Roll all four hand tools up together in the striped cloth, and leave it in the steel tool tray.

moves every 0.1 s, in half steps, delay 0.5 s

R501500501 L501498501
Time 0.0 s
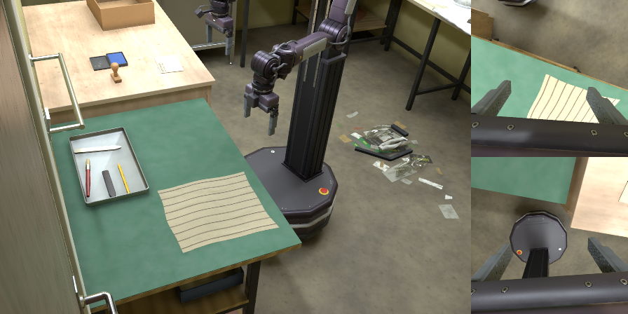C539 R495710672500600500438500579110e550673742 L531724569500600500562500421110e594672635

hold
R500498503 L503500506500506500500
L509502511500514500500
L515502516500524500500
L519504520499532501500
L524506524500540500500
L527506527500546500500
L532506530501552501500e528504528
L537504534501556501500
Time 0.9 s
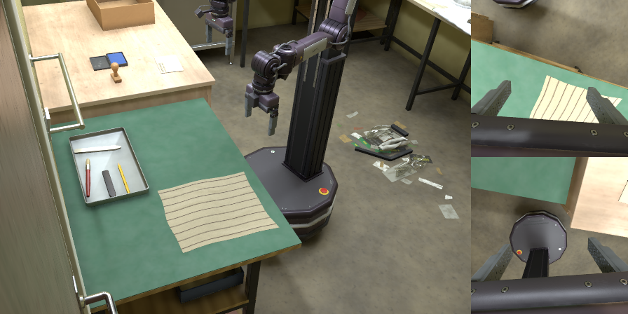C539 R495710672500600500438500579110e550673742 L532725570500600500556500417110e595673637

L538502535500560500500
L540502534499562499500e534500531
L540500534500562500500e535500532
L540498534500560500500e533498533
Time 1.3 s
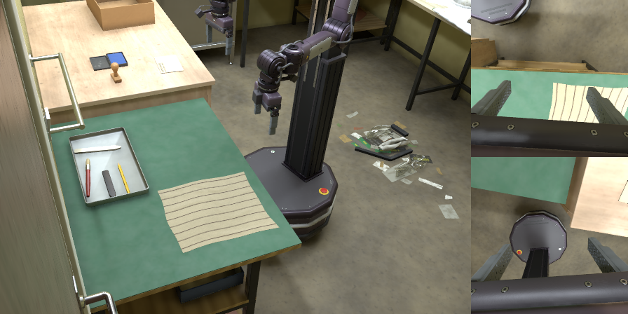C539 R495710672500600500438500579110e550673742 L538726575500600500526500403110e600674643

L537496531500558500500e530496533
L535496527500554500500e527494530
L532496527499548499500
L528494523499542499500
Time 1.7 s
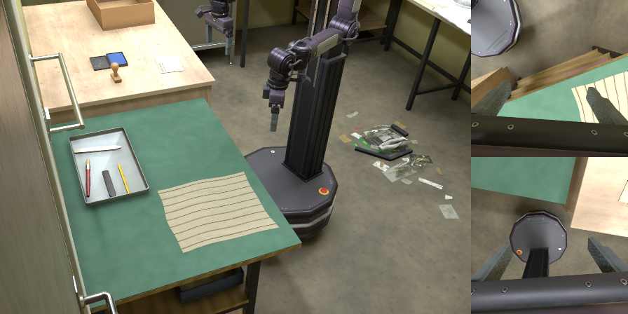C539 R495710672500600500438500579110e550673742 L545727582500600500485500401110e606674649

L523494519500534500500
L518496513500524500500e513496512
L512496508500516500500e513498504
L506496505500508500500e504500501
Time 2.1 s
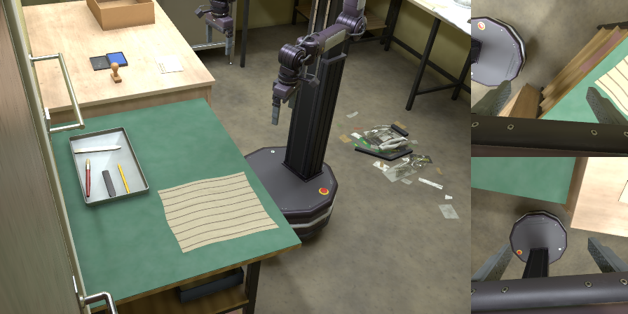C539 R495710672500600500438500579110e549673742 L554727588499600501444500417110e613673657

L503498503
hold
hold
hold
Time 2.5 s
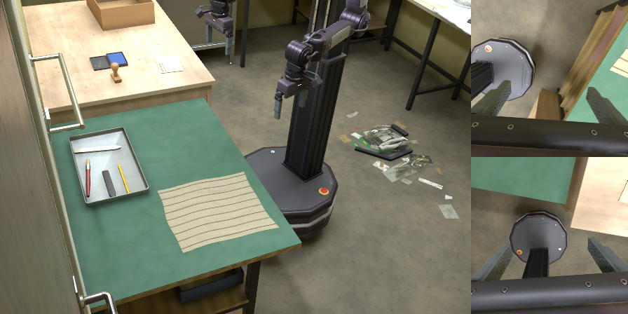C539 R495710672500600500438500579110e549673742 L559726592500600500423500436110e617672662

hold
hold
L502498504
hold
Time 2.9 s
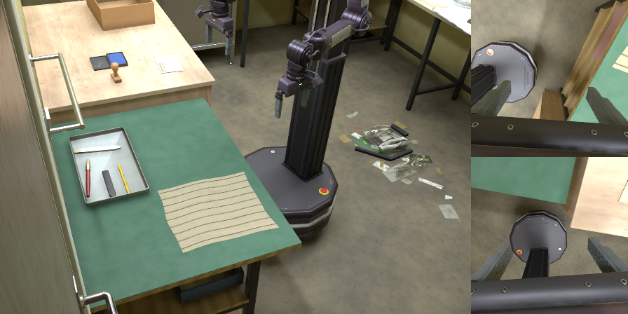C539 R495710672500600500438500579110e549673742 L559725593500600500422500438110e618672662

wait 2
R500500503
R490502508501502501500
R472508518501506501500
R449514532503512503500
R429518548506518505500
R412520563506522505500
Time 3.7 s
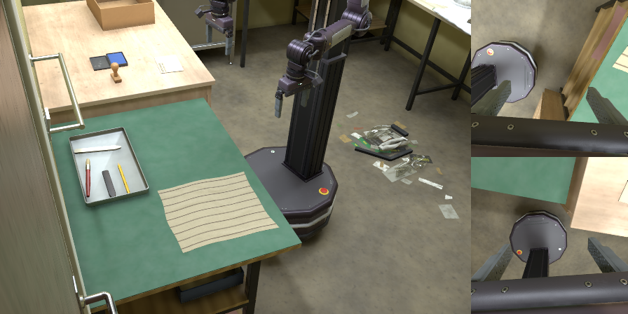C539 R495710672500600500438500579110e549673742 L559725593500600500422500438110e618672662

R399520578506526505500
R391518593507528507500
R501498501500500500500
hold
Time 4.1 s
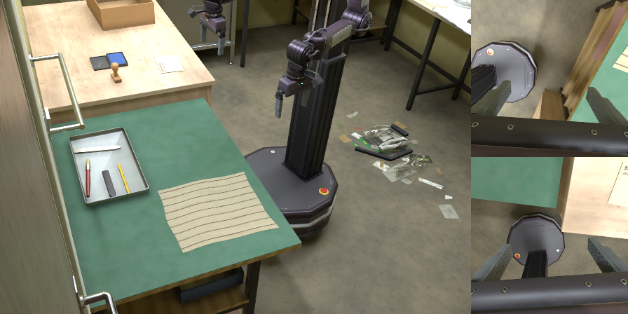C539 R484713679498600503445496584110e546673742 L560725593500600500422500438110e618672662

hold
hold
hold
hold
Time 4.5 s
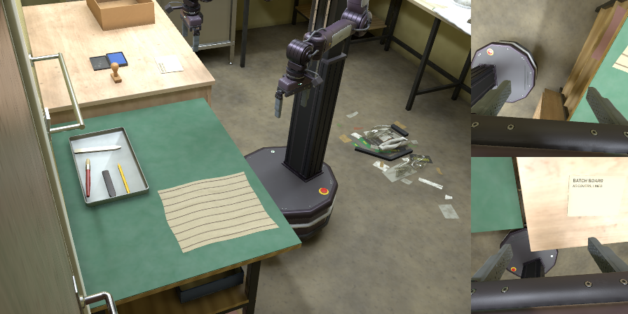C539 R470716690497600506456493590110e542674741 L559725593500600500422500438110e618672662

B502501501
B506505502
B512511504
B519516507
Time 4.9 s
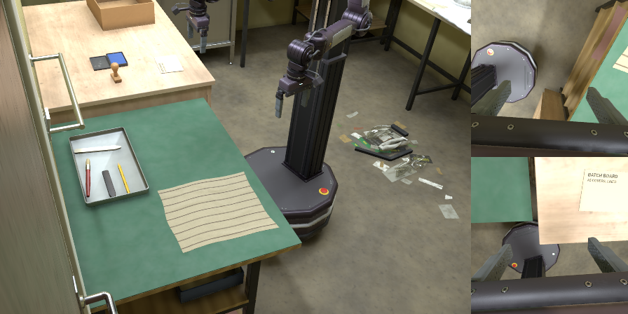C539 R473715687497600506454493589110e543674741 L560725593500600500422500438110e618672662

B525521510
B530525512
B535530513
B539533514
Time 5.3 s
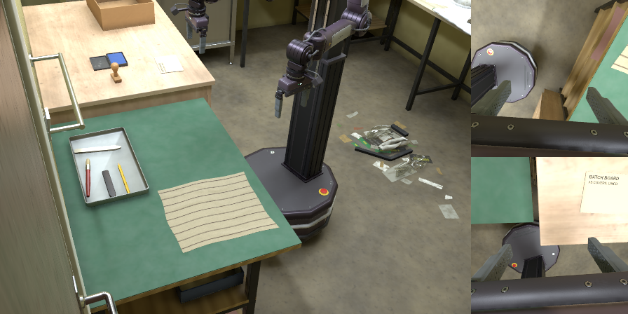C539 R472715686497600506454494588110e542674740 L559725592500600500422500438110e618672661

B543537516
B545539518
B548542519
B550543519
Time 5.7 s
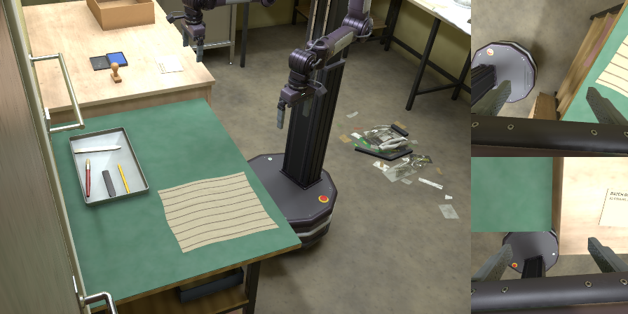C539 R470715666497600506451493587110e539674725 L560725575500600500424500435110e616672648

B552545519
B552545520
B552544520
B551543519
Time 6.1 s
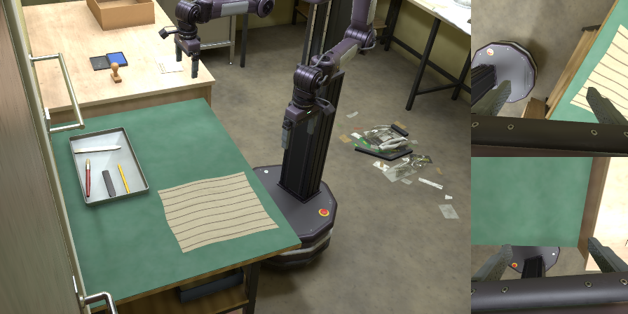C539 R467716630496600506446493584110e532674690 L562725545500600500428500431110e614672619

B549542519
B546540518
B543537517
B540534515
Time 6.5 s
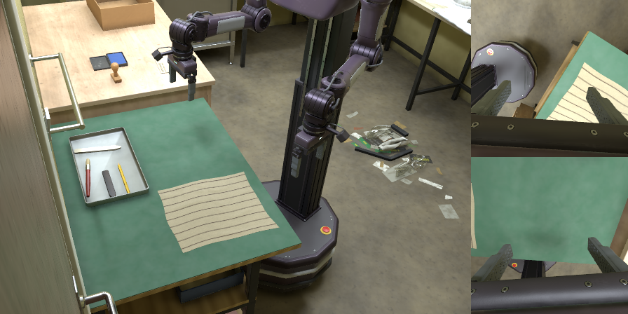C539 R466716592496600505441493580110e527674657 L566725513500600500432500426110e613672591

B535531513
B530526511
B525521510
B520517508
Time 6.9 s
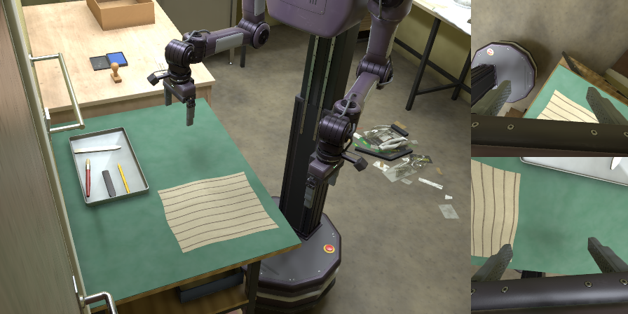C539 R467716562496600505437493577110e525674634 L571725488500600500436500423110e614672571

B514512505
B508506503
hold
hold
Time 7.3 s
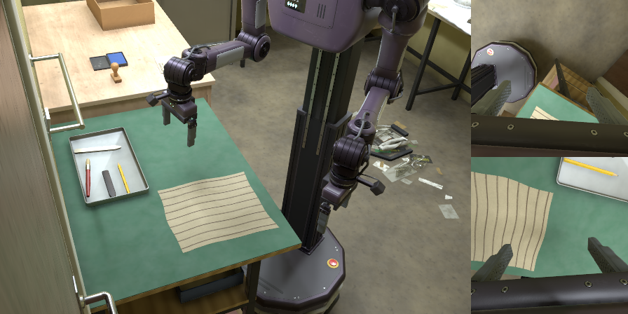C539 R470715536495600505434493574110e524674607 L577726466500600500440500420110e616672549

B500500500
R500506500e496508496 L500506500e497508494
R500520497e496520496 L500520497e498520496
R501534499e499534499 L501534499e500534497
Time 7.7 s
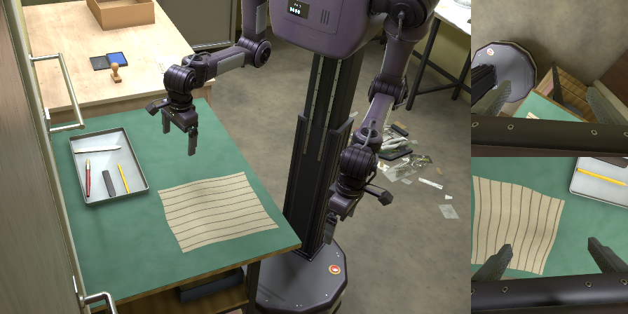C539 R470715530495600505433493574110e524674601 L578725461500600500440500420110e617672544

R501544501e500540500 L501544501e499540499
R502550504e499540501 L500550503e499542499
R502544504e497540500 L500544503e500540497
R501538501e499540499 L501540501e500540497
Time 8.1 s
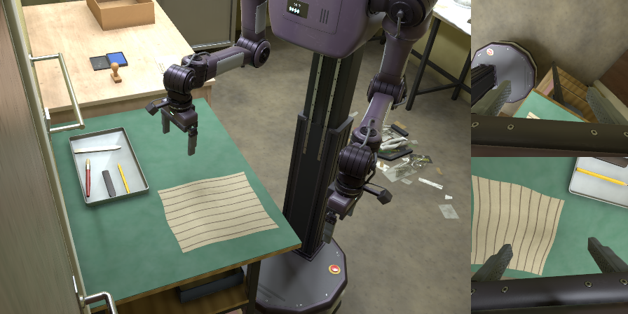C539 R470718530496600505433493574110e524676600 L578727461500600500440500420110e616674543

R500536500e497540497 L501536501e500540497
R501536501e500540497 L501536501e499540499
R501536501e500540497 L501536501e499540499
R500536503e499540499 L501536501e500540497
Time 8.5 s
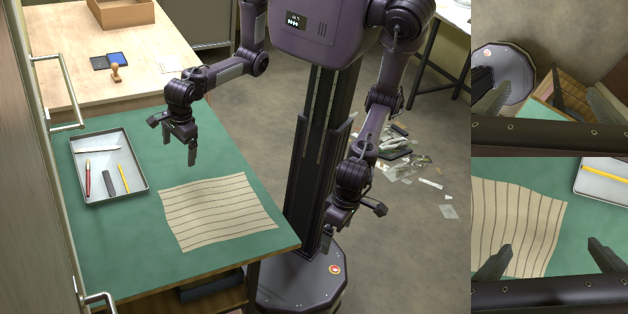C539 R470728530496600505433493574110e524685601 L578738461500600500441500420110e616683543

R500530503e498540496 L501528501e500540497
R501498501e500504497 L501498501e499504499
Re499482499 Le499482499
R501496501
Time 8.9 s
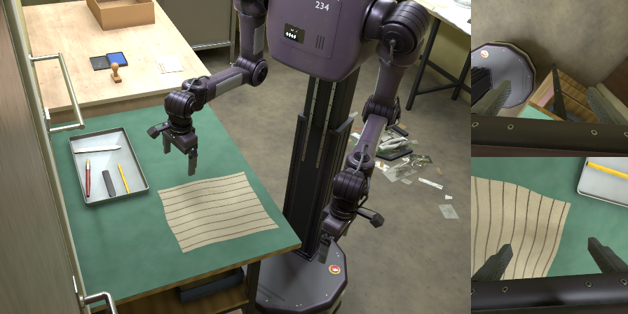C539 R470737530496600505433493574110e524694601 L578747461500600500441500420110e616692543

hold
hold
R493500505500502500489 L497500494500500500461
R459508530499508501500 L483504465
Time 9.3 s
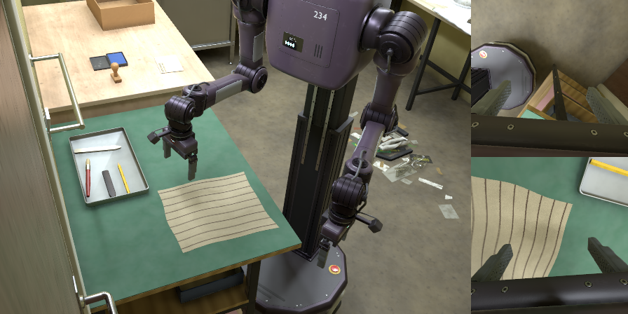C539 R470738530495600505433493574110e524696600 L578748461500600500441500420110e616694543

R422518559496516502479 L470508432500500500460
R405524568496518502500 L464508418
R404524569496518502486 L464506424
R405522571497520503500 L480504454497502500460
